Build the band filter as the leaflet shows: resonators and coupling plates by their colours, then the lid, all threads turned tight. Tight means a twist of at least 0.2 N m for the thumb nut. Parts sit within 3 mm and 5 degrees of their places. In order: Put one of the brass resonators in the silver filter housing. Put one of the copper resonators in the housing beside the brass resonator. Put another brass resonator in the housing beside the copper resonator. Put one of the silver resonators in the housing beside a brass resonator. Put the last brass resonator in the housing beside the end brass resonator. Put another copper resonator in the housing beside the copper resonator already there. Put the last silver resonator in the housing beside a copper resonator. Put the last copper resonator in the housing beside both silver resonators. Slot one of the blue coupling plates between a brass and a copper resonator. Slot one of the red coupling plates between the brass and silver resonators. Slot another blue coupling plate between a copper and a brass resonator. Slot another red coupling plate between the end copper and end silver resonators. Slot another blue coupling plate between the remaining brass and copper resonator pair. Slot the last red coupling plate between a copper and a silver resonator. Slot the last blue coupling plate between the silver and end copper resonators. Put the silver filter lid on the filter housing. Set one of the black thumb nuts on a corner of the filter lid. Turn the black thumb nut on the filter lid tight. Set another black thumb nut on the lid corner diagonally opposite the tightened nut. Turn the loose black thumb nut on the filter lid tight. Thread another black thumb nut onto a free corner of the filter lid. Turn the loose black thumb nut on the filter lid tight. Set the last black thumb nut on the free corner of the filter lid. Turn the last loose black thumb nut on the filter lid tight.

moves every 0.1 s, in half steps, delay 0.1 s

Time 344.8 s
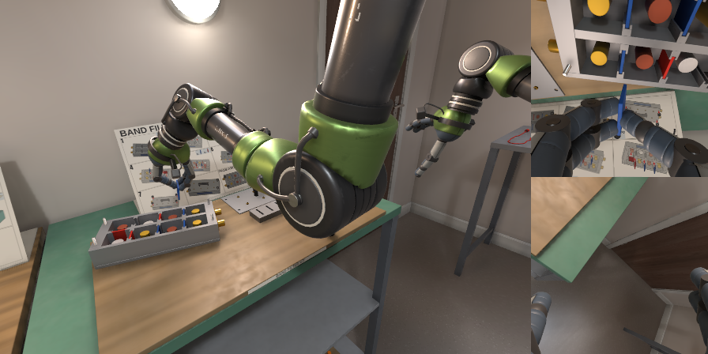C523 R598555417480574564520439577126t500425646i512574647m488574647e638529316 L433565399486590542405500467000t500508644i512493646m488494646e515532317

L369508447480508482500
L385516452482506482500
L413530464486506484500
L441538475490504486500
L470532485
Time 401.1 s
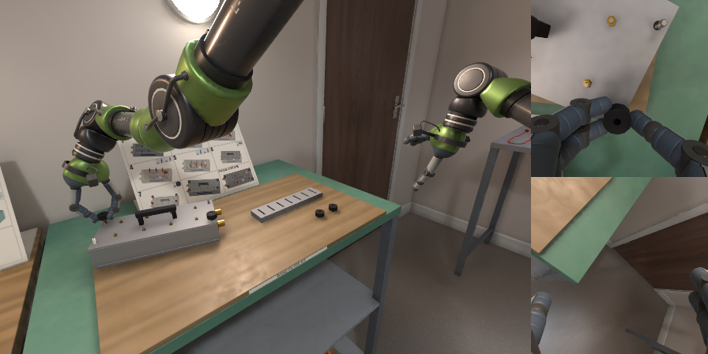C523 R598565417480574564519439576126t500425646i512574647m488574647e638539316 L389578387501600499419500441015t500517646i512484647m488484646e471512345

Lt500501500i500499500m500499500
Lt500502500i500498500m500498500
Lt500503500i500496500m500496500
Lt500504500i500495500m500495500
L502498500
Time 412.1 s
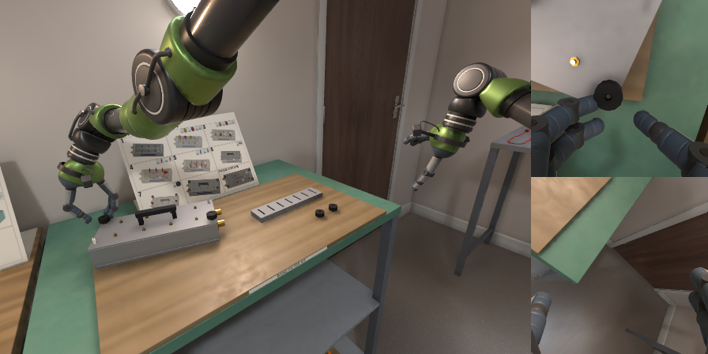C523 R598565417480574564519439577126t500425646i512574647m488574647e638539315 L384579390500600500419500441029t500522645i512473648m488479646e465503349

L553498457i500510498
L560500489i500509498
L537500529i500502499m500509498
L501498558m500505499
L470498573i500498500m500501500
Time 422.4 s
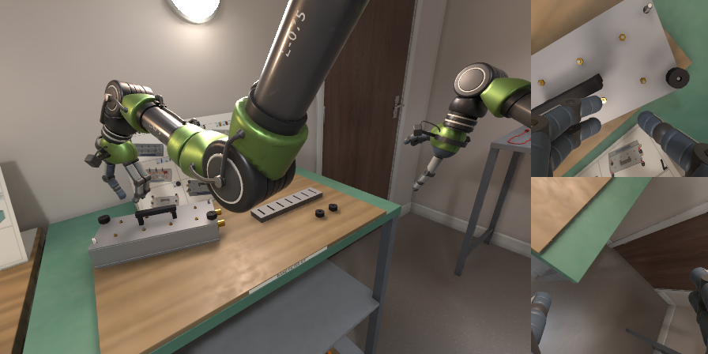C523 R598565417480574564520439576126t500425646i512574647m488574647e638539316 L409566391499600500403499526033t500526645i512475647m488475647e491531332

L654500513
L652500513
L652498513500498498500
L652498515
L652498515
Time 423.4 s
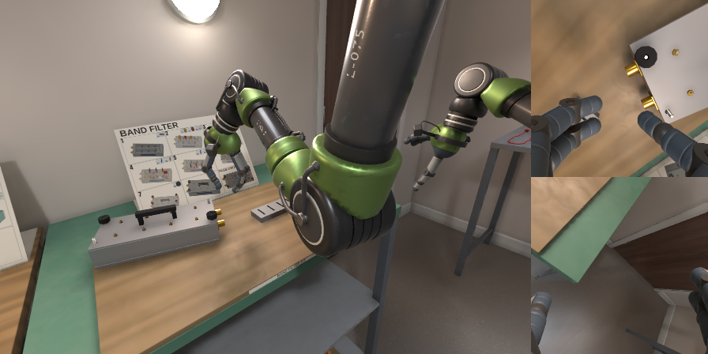C523 R598565417480574564520439576126t500425646i512574647m488574647e638539316 L469566398499600500403499525033t500526645i512475647m488475647e519542319

L652500513
L652500515
L652500515
L652500515
L648510513500498498500
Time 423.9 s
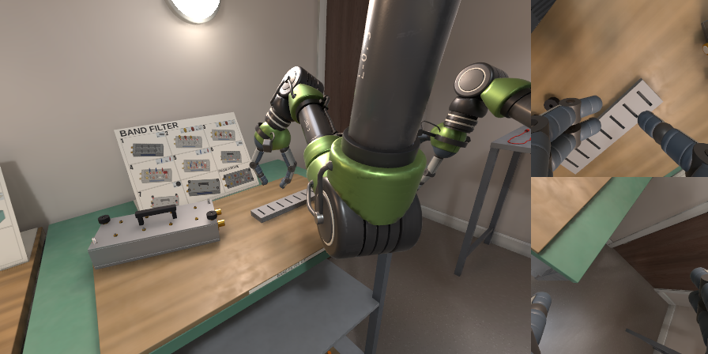C523 R598565417480574564520439576126t500425646i512574647m488574647e638539316 L502566401499600500403499525033t500526645i512475647m488475647e525543317

L644524513
L624546511
L598570508
L564580505
L538580501
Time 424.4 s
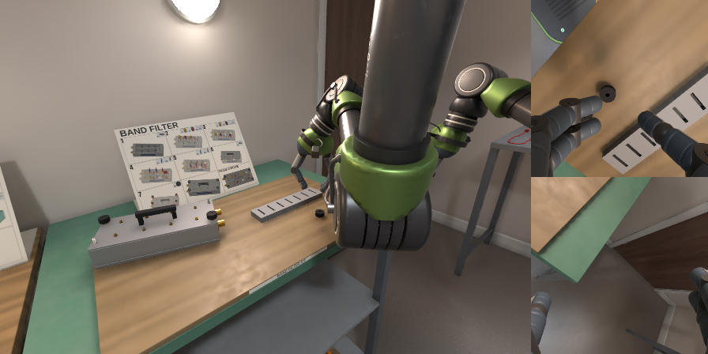C523 R598565417480574564520439577126t500425646i512574647m488574647e638539316 L528574404499600500403499524033t500526645i512475647m488475647e530543319

L518560500
L506536498500500500500
hold
hold
hold
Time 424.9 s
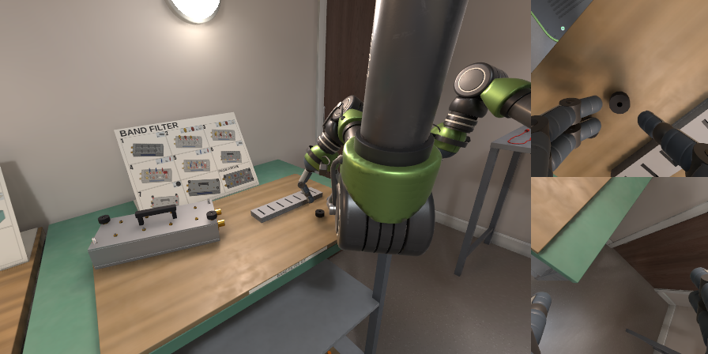C523 R598565417480574564520439577126t500425646i512574647m488574647e638539316 L531584405500600500403500524033t500526645i512475647m488475647e531543317

hold
hold
hold
L500500496
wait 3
L498518500
L498536504500500498500
L498546504
L498544502
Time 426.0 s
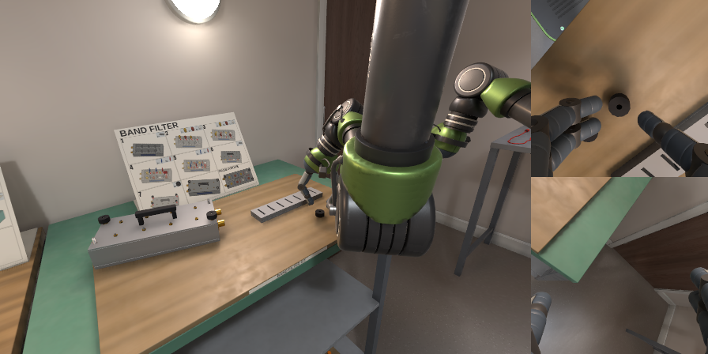C523 R598565417480574564520439577126t500425646i512574647m488574647e638539316 L531586405500600500403500525033t500526645i512475647m488475647e530543317

L498536500
L500530498
L500518498
L500510496
hold
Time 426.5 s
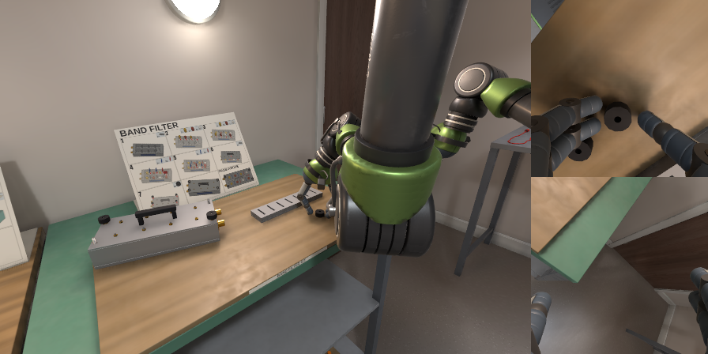C523 R598565417480574564520439577126t500425646i512574647m488574647e638539316 L530594405500600500403500524033t500526645i512475647m488475647e530543317

hold
hold
Lt500496500i500505500m500504500
Lm500505500
Lt500496500i500505500m500505500
Lt500496500i500505500m500505500
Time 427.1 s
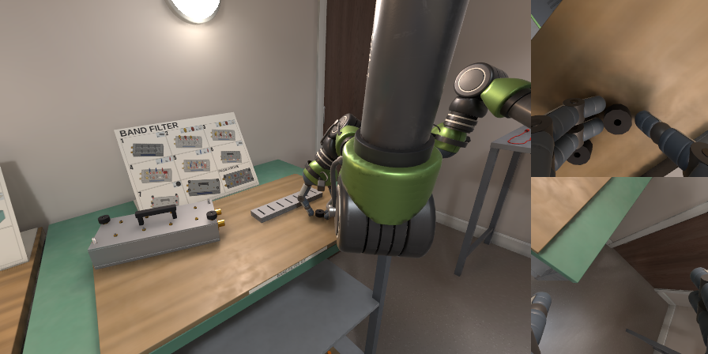C523 R598565417480574564520439577126t500425646i512574647m488574647e638539316 L530594405500600500403500524027t500523645i512479647m488479647e530543317

Lt500496500i500505500m500505500
Lt500496500i500505500m500505500
Lt500496500i500506500m500505500
Lt500499500i500502500m500501500
Lt500496498i500504498m500503498
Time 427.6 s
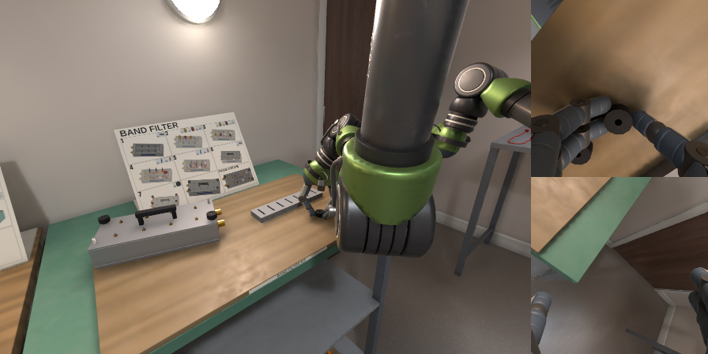C523 R598565417480574564520439577126t500425646i512574647m488574647e638539316 L530594405500600500403500524019t500519646i512483647m488484647e530543317

Lt500493497i500506497m500505497
L500496498t500491496i500507497m500507497
L498478498502498500500t500492497i500506498m500506498
L492460498502494500500
L470444499500490500500t500493498
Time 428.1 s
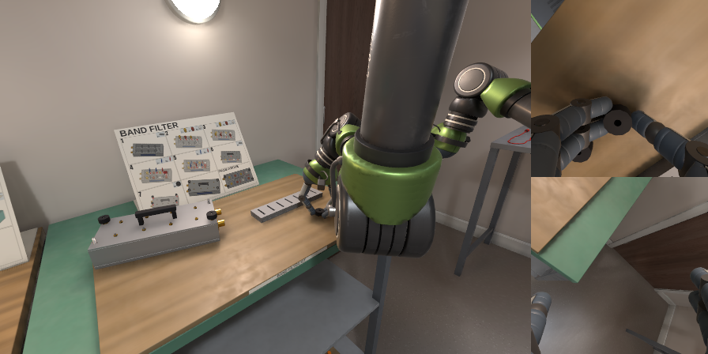C523 R598565417480574564520439577126t500425646i512574647m488574647e638539316 L530593405500600500403500524016t500518644i512485646m488484646e530543317

L442438499500484500500
L408442502500476500500
L382450502500470500500
L366458501500466500500
L360462501500462502500
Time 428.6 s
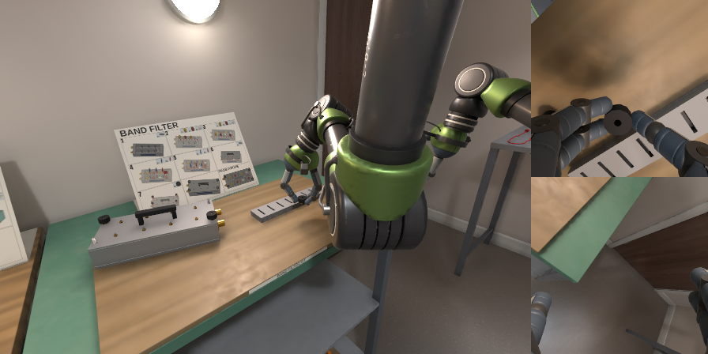C523 R598565417480574564520439577126t500425646i512574647m488574647e638539316 L518583406501600500401501512016t500518645i512485646m488484646e528543319

L358466499500462502500
L356466501500460502500
L356466501500460502500
L356466501500460502500
L356466501500462502500
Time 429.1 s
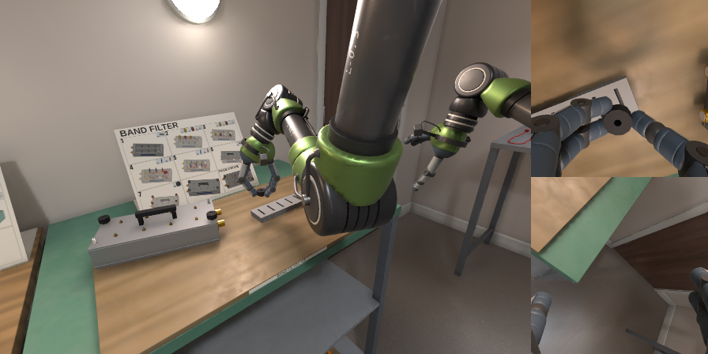C523 R598565417480574564520439577126t500425646i512574647m488574647e638539316 L487575406501600501401501483016t500518645i512485646m488484646e522541326

L358468501500464502500
L368470501500468502500
L382472500500472502500
L400476500500478500500
L422480500500482500500
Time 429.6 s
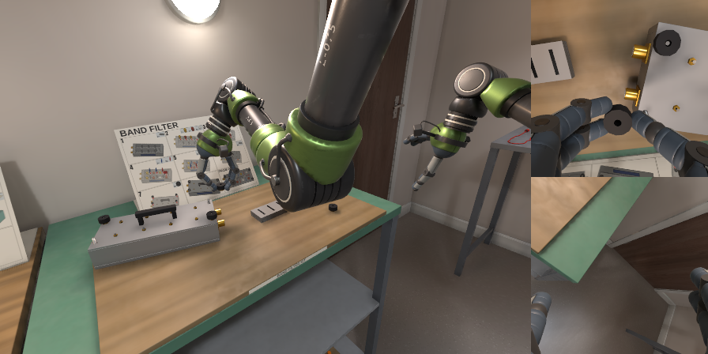C523 R598565417480574564520439577126t500425646i512574647m488574647e638539316 L460570407500600500408500461016t500518645i512485646m488484646e512536336

L450486499
L474492499500494502500
hold
hold
hold
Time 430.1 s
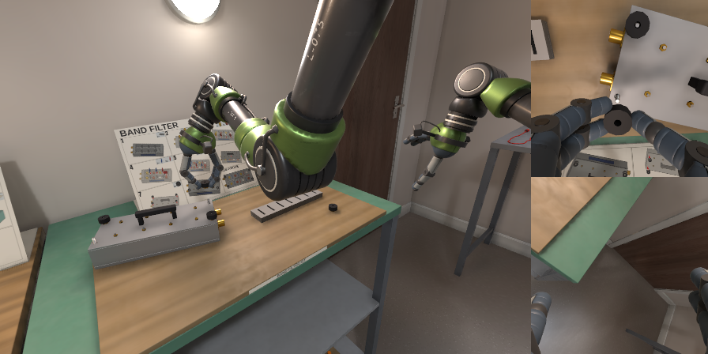C523 R598565417480574564520439576126t500425646i512574647m488574647e638539316 L452568407500600500410500455016t500518645i512485646m488484646e507533340

hold
hold
L502498498
L504498500
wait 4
L500510498498500498500
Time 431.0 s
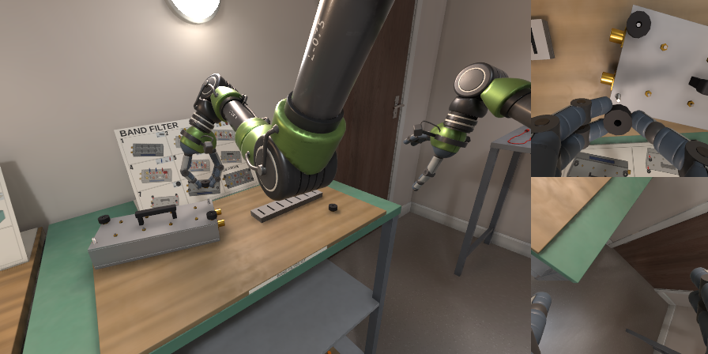C523 R598565417480574564520439576126t500425646i512574647m488574647e638539316 L452568407500600500410500456016t500518645i512485646m488484646e507533340

L500522500496500496500
L500534500
L500536500
L500534500
L502530498
